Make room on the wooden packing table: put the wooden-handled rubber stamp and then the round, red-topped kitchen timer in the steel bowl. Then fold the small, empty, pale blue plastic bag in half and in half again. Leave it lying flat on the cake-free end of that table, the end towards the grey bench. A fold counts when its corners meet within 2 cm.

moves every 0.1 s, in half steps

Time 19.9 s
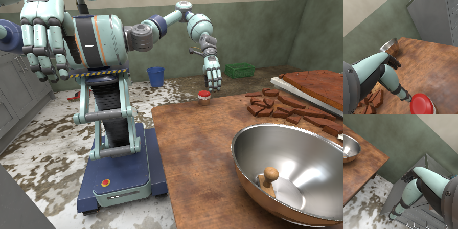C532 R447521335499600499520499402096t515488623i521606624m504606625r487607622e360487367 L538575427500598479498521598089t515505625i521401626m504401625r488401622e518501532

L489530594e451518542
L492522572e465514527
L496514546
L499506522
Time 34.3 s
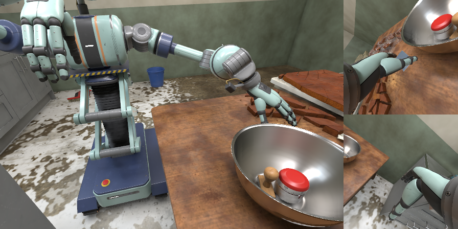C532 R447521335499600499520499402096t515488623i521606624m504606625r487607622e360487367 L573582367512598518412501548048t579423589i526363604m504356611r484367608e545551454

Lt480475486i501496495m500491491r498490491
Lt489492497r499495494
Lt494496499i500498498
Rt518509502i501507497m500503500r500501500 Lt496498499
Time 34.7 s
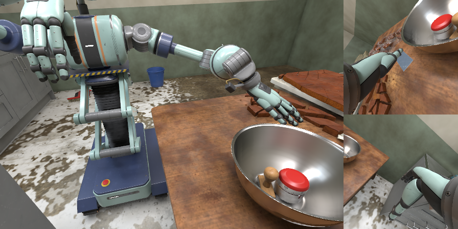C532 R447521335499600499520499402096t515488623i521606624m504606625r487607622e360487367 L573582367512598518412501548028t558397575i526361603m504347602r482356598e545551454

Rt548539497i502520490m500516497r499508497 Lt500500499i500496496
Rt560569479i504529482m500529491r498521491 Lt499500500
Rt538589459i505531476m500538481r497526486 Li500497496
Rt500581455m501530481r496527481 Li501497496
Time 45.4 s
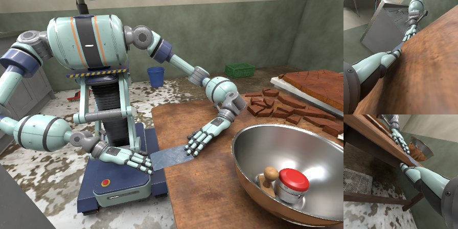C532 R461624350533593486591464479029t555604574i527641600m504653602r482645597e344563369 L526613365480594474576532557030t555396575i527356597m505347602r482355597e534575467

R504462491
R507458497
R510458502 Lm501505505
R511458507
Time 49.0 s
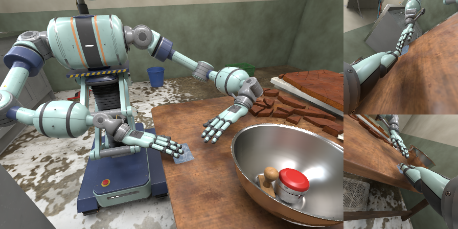C532 R482609354534593486591464478030t555604574i527644596m504653602r482645597e363557366 L541602368481595475577530557030t555396575i527357597m504346602r482355597e539568466

R478472499
R456482494
R431490488
R419500488
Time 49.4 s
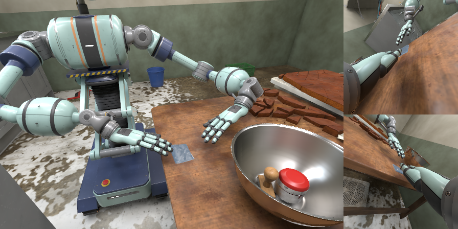C532 R471605351534593486591464478030t555604574i527644597m504653602r482645597e354553364 L541602368481595475577530557030t555396575i527357597m504347602r482355597e539568466

R430520492
R452540501
R474556506
R488560509
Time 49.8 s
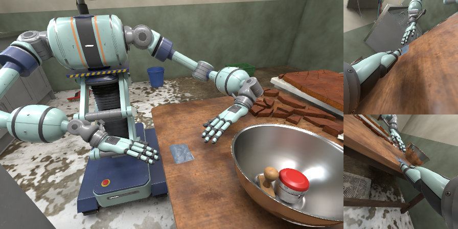C532 R462615351534593486591464479030t555604574i527644597m504653602r482645597e344557366 L541602368481595475577530557030t555396575i527357597m504347602r482355597e539568466

R494552509
R496538509
R497520505
hold
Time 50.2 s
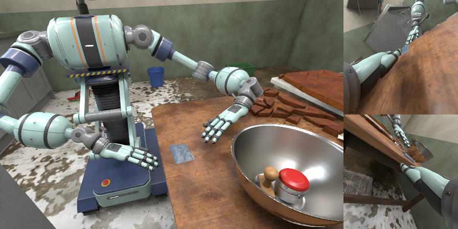C532 R462622352533593486591464479030t555604574i527644597m504653602r482645597e344563368 L541602368481595475577530557030t555396575i527357597m504347602r482355597e539568466

hold
hold
L487496511501488494500
L475492519505476489500
L468488523506470485500
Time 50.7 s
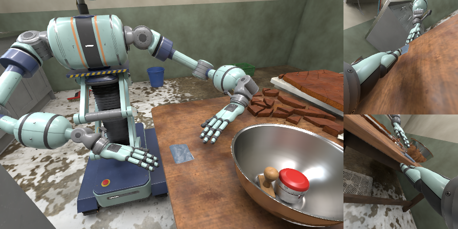C532 R462622352533593486591464478030t555604574i527644597m504653602r482645597e344563368 L539602370487596476573525564030t555396575i527357597m504347602r482355597e539567472

L466486523506468483500
L462488522506468485500
L461488520506468485500
L459488519507468485500
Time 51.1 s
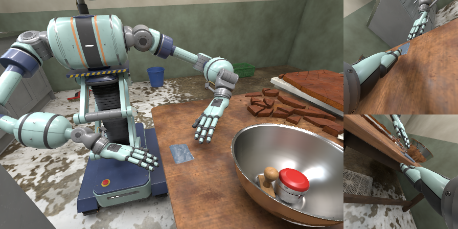C532 R462622352533593486591464479030t555604574i527644597m504653602r482645597e344563368 L532599374504598479558514580030t555396575i527357597m504347602r482355597e541560484

L457486519509468486500
L457488517511468488500
L456492514509468490500
L454496512503466495500e498516475
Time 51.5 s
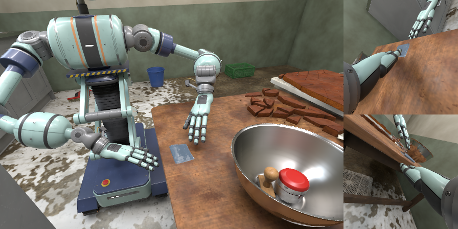C532 R462622352533593486591464479030t555604574i527644597m504653602r482645597e344563368 L523597377518598489539503592030t555396575i527357597m504347602r482355597e542557485

L453502510496464501500
L451508507493464505500
L448510504492466506500
L448510502491466504500
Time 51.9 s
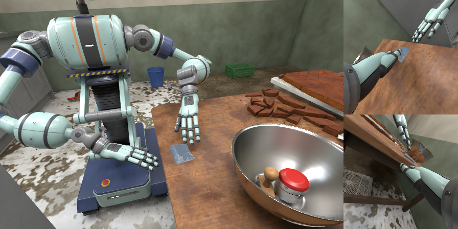C532 R462622352533593486591464479030t555604574i527644597m504653602r482645597e344563369 L513598378518598491514507599030t555396575i527357597m504347602r482355597e538566483

L446510502491464504500
L449510499489464504500
L449512497489466504500
L456516496491470502500
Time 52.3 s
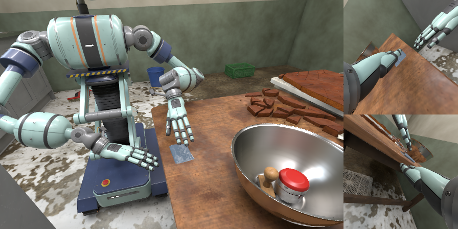C532 R462622352533593486591464479030t555604574i527644597m504653602r482645597e344563368 L502601377518598488487515598030t555396575i527357597m504347602r482355597e527582478

L464520498494476501500
L480526499496486501500
L491532502
L500532502
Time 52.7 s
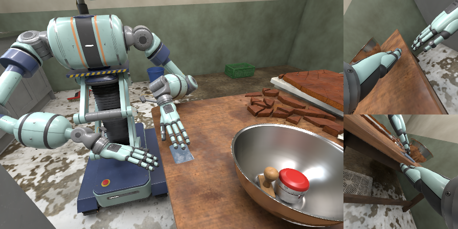C532 R462622352533593486591464479030t555604574i527644597m504653602r482645597e344563368 L496606377518597487475518595030t555396575i527357597m504347602r482355597e519590476

L500528502
L502518502
hold
Li501502502
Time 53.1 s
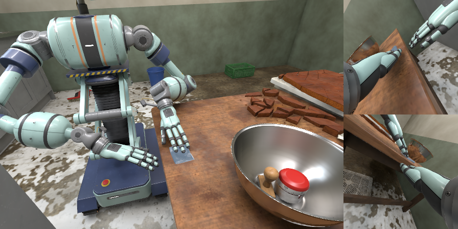C532 R461622352533593486591464479030t555604574i527644597m504653602r482645597e344563368 L496610376519597486475519595031t555396575i526355595m504345600r482355597e518591478

Li501502503m500503503
L502502502504502499500i501503503
L509498504509514498500
L518496504513526499500i501503503m501503503
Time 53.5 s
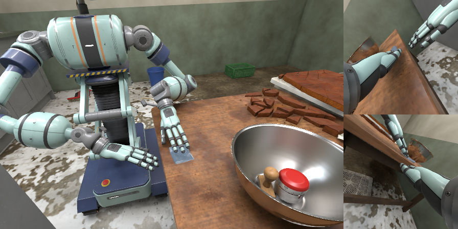C532 R461622352533593486591464479030t555604574i527644597m504653602r482645597e344563368 L497609376519597486479518596031t555396575i526355595m504346601r482355597e520589478

L526494504515532497500i501503504m501503503
L526494504515534497500i501503504
L526494504515536497500i501504504m502503504
L526494502515536495500i501504504
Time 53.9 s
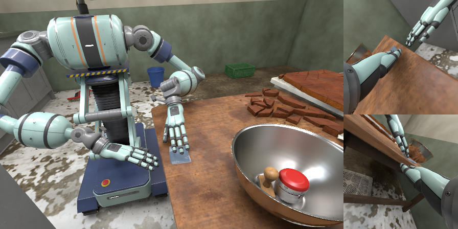C532 R461622352533593486591464479030t555604574i527644597m504653602r482645597e344563369 L502607376519598489504510599030t555396575i526356596m503346601r482355597e531578479

L527494500514538493500
L525494498514536493500i502504504
L525492498514536493500
R501500506 L524492495514536493500
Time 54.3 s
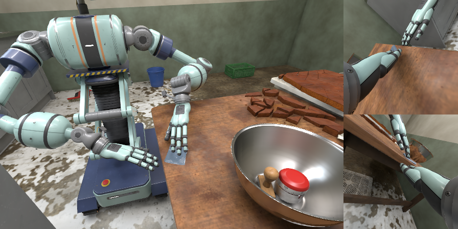C532 R462622352533593486591464479030t555604574i527644597m504653602r482645597e344563369 L507605375521597491530503595029t555396575i526357597m504347602r482355597e539565478

R498500516 L524494493514536491500i502503504
R494498527 L524496493512538491500
R493498531 L522500493509538496500
R495500530 L520506492506538501500m502502502
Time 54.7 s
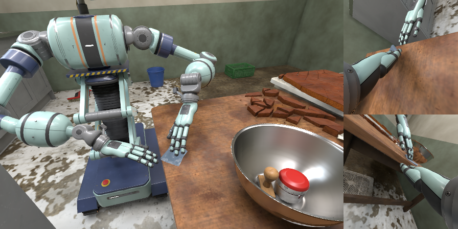C532 R461622355533593486591464478030t555604574i527644597m504653602r482645597e342566370 L511604373524597490551496586029t555396575i526357597m504347602r482355597e543558474

R498500518 L519510490501536504500
L519514490499536506500
L515514487500538508500
L513514487500538510500i503503503
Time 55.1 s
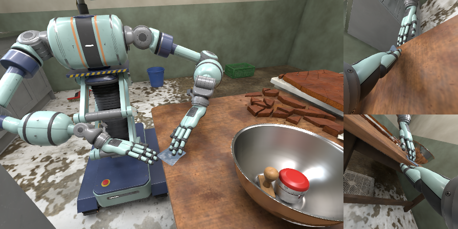C532 R460622358534593486591464478030t555604574i527644597m504653602r482645597e342567371 L515605369514597482574502567029t555396575i526357597m504347602r482355597e544557472

L511516486500538510500
L507516487500536508500
L503514486502536509500
L502514484502538509500m502502502
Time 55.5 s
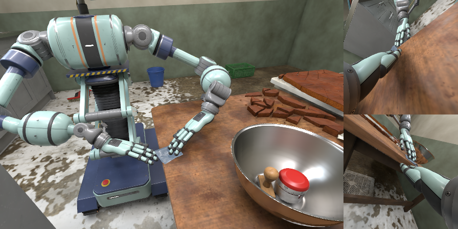C532 R460622358533593486591464479030t555604574i527644597m504653602r482645597e342567371 L516607364500598479588510546030t555396575i527356597m505347602r482355597e541563465

L500514484502538509500
L497512485502536509500
L496502489502530509500
L497488495503520507500i501503504
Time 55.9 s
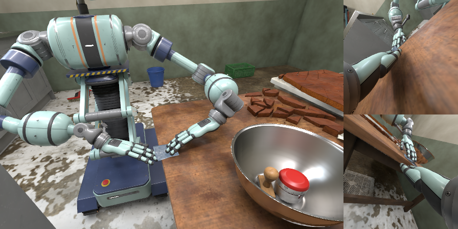C532 R460622358533593486591464478030t555604574i527644597m504653602r482645597e342567371 L515609361486597481595518523029t555396575i528357598m506347602r482355597e537568453

R499498504 L495478503503506505500m500501502
L494476509501492506500i499499499m498499499
L494486519500478508500i498498497m498498498
L490500526500468508500
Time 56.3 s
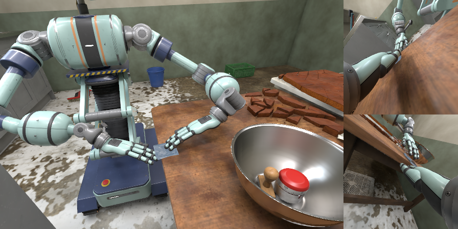C532 R460622358533593486591464478030t555604574i527644597m504653602r482645597e342567371 L514605362482597481593523527028t555396575i528358599m505348603r482355597e538567455

L489506532500464508500
L487504532498464508500
L487504530498466508500e507490551
L490504526500470508500
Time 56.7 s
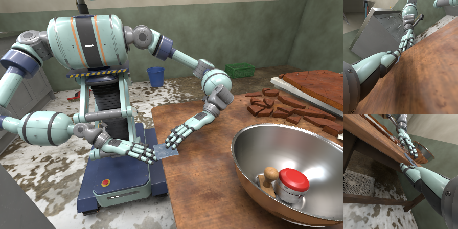C532 R460622358533593486591464478030t555604574i527644597m504653602r482645597e342567371 L511607368482595477582528550029t555396575i527357597m504347602r482355597e540565471

L494500517499482504500
L498500508500494502500
hold
hold
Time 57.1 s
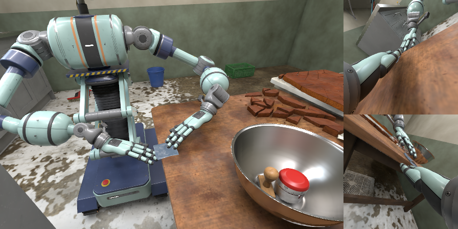C532 R460622358533593486591464478030t555604574i527644597m504653602r482645597e342567371 L510607370481595475577530557029t555396575i527357597m504347602r482355597e541564475

L500506502
L500514502
L502518500
R500498502 L502520500
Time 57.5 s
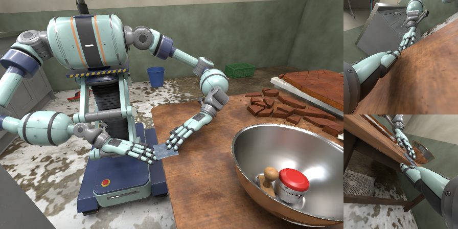C532 R460622358533593486591464478030t555604574i527644597m504653602r482645597e342567371 L511610369481595475577530557029t555396575i527357597m504347602r482355597e540565474

R502486500 L500518500
R504474499 L500516500
R506466499 L500510502
R506466501
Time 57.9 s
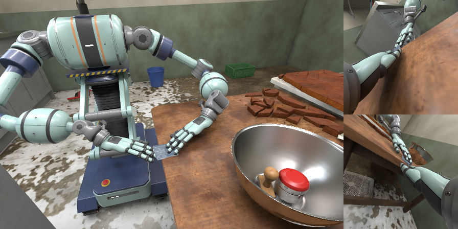C532 R461617358533593486591464478030t555604574i527644597m504653602r482645597e342564369 L511613369481595475577531556031t555396575i527355595m504345600r482355597e539567474

R510464502 Lm500502502
R513464505 Lm500502503
R521468507 L501502504i500502503m500503503
R529474509
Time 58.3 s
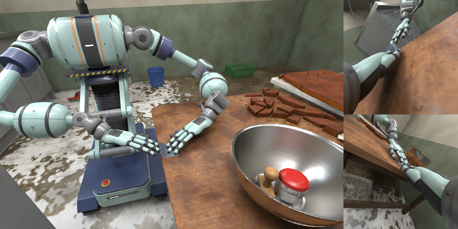C532 R464610358533593486591464478030t555604574i527644597m504653602r482645597e344560367 L511613369480595475576531556031t555396575i527355595m504345600r482355597e539568474

R533484510 Li500503504m500503503
R531494509
R527500508 Lm501503504
R525504508
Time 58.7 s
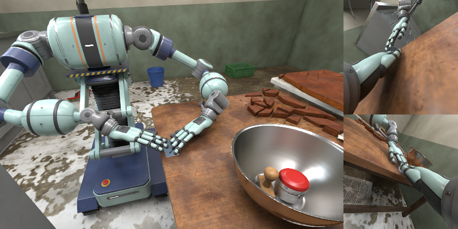C532 R471608360533593486591464478030t555604574i527644597m504653602r482645597e351560366 L511613369480595474576531556031t555396575i527356596m504346601r482355597e539568474

R519508506 Li500503504
R513510505 Lm501504504
Li500504504
R501504504
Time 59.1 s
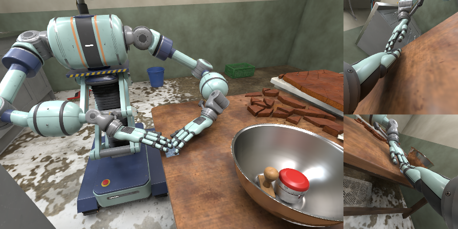C532 R474610360534593486590463478031t555604574i526644596m503654601r482645597e354562367 L511612369480595474576532556030t555396575i527356597m504347602r482355597e539568474

Ri501499501m502499502 Li500503503
hold
Rm502498502
R497496503i502498502m502499501 L499504504i500503503
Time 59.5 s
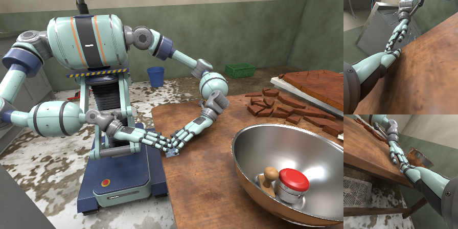C532 R474610360535593486590463478031t555604574i526644596m503655601r482645597e353562367 L511613368480594474576532556030t555396575i527356597m504347602r482355597e538568474

R491488502
R482484500m502498502 Lm500503504
R472484496m500499501
R463490493i499501500
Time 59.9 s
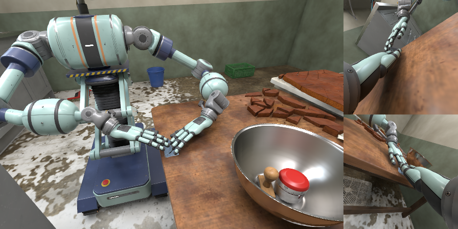C532 R470607359534593486591464478029t555604574i528643597m505653603r482645597e350559366 L511613368480594474576532556030t555396575i527357597m504346602r482355597e539568474

R454494494
R454502494 L501496504
R463510493 L501484504
R476518499 L501476504
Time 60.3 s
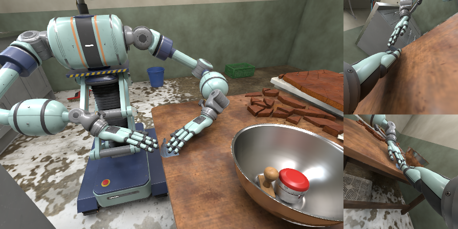C532 R461607358534593486591464478030t555604574i527644597m505653602r482645597e342558366 L511611369480595475576531557028t555396575i527359599m504349604r482355597e539567474

R487522501 L503470505i500499499m500500499
R497518503 L515478507i500498498m500498497
L527492508m500497497
L523508507m500498498
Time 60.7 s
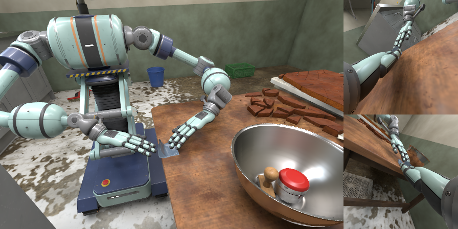C532 R460611357534593486591464478030t555604574i527644597m505653602r482645597e340560367 L514607369481595475577530557029t555396575i527357598m504347603r482355597e540564474

L511520507i500499499
L501524504
L501524504
L500516502
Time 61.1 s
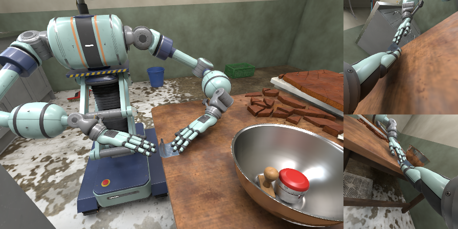C532 R460611357533593486591464478030t555604574i527644597m505653602r482645597e340560367 L515612370481595475577530557030t555396575i527356597m504346602r482355597e539566474

hold
L499504504
Li500502502
Lm500502503
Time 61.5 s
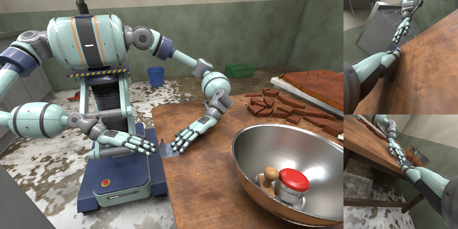C532 R460611357533593486591464478030t555604574i527644597m505653602r482645597e340560367 L515613369480595475576531556031t555396575i527355595m504345600r482355597e539567474

R507498504 Li500503503
R519494504 Lm500503503
R527492506 Li500503504m500503504
R529488507 Lm500503504
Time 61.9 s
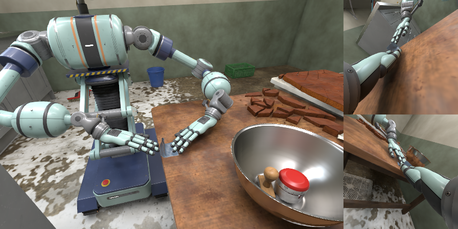C532 R463610358533593486591464478030t555604574i527644597m505653602r482645597e344560367 L515613369480595475576531556031t555396575i526356595m504345600r482355597e539567474

R529490509 Lm500504504
R531492509
R531496509 Li501503504
R531496509
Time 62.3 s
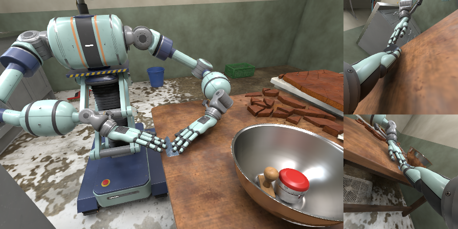C532 R470609359533593486591464478030t555604574i527644597m505653602r482645597e350560366 L515613369480595474576531556030t555396575i526356596m504346601r482355597e539567474

R531498509 Li501504504
R527500508
R521504507
R519504506
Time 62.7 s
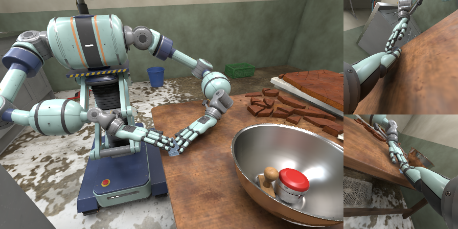C532 R476609361533593486591464478030t555604574i527644597m505653602r482645597e356561367 L515613369480595474576531556030t555396575i527356596m504347601r482355597e539567474

R511504505 Li500504504m501503504
hold
Ri500500499
hold
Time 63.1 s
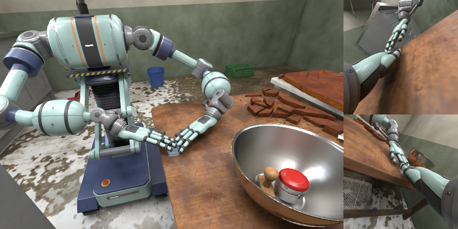C532 R477609361534593486591464478030t555604574i526644597m504653602r482645597e357561367 L515613369480595474576532556030t555396575i527357597m505346602r482355597e539567475

Ri501500499
Ri501500499
Ri501500499
R492496500i501500498
R480492497i501500497
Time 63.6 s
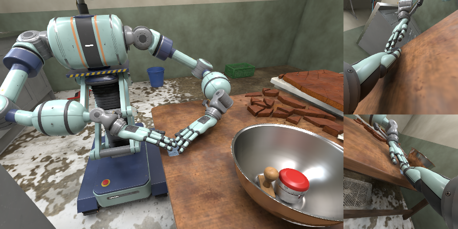C532 R477609361534593486591464478029t555604574i526642599m505653602r482645597e357561367 L515613369480594474576532556030t555396575i527357597m505346602r482355597e539567475

R470494495i501500497 Lm500504503
R464498494i500501497 Li500503504
R464502496i500501499
R470508495i500502500 L501504504
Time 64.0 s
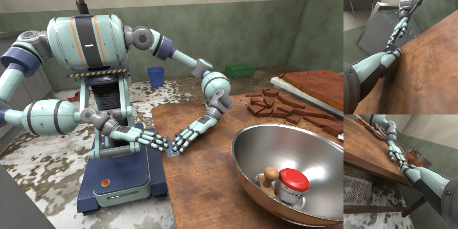C532 R470608359534593486591464478029t555604574i527643596m505653602r482645597e350560366 L515613369480595474576532556029t555396575i527356597m504347602r482355597e539567474

R487512501 Lm500503504
R503514503
R513514505
R513510505
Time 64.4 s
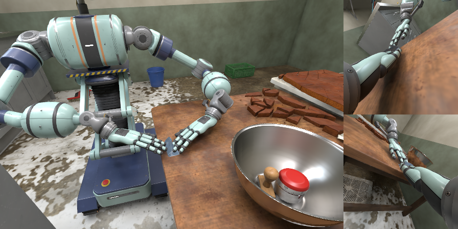C532 R469611359534593486591464478030t555604574i527644597m505653602r482645597e350561367 L515612369480594474576532556029t555396575i527356597m504347602r482355597e539567474

R509504504
Lm500503503
hold
Lm500502503
R499500504
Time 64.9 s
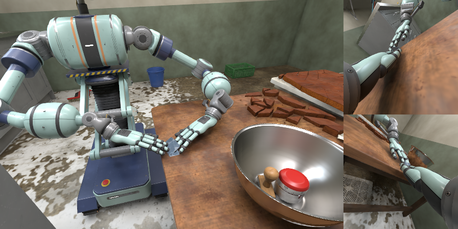C532 R470612359534593486591464478030t555604574i527644597m505653602r482645597e351562367 L515612369480594474576532556029t555396575i527356597m504347602r482355597e539567474

R499506504
R500512502
R502516502
R502516502
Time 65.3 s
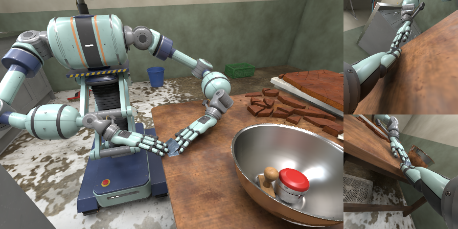C532 R471614359534593486591464479030t555604574i527644596m505653602r482645597e351563368 L515612369480594474576532556030t555396575i527356597m504346602r482355597e539567474

hold
R500506502
Ri500498502m500498502
Li500504503
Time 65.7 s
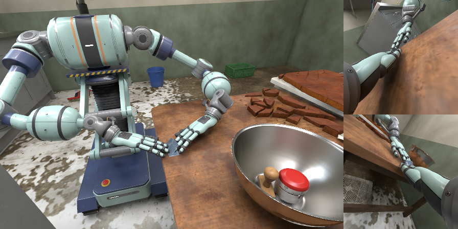C532 R471615359535593486590463479031t555604574i527645595m504655600r482645597e351564369 L515612369480595474576532556030t555396575i527356597m504347602r482355597e539567474

Ri500497502m500497503
Ri500497503 L501498504
Ri500497503m500497504 L503490505
L515488506i500503504
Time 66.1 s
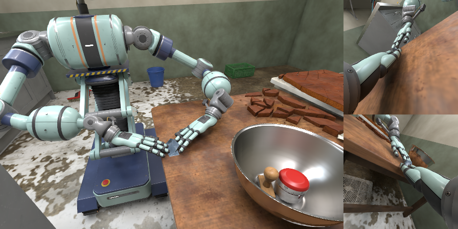C532 R471615359535593486590463479031t555604574i526644595m504654600r482645597e351565369 L515612370480595475576531557028t555396575i527359598m504348604r482355597e539567475

L525488508i500501502m500502501
Ri500497504 L529484509i500498498m500499498
Rm500496504 L525478508i500497497m500498497
Ri501497504 L515472507i500497497m500497497
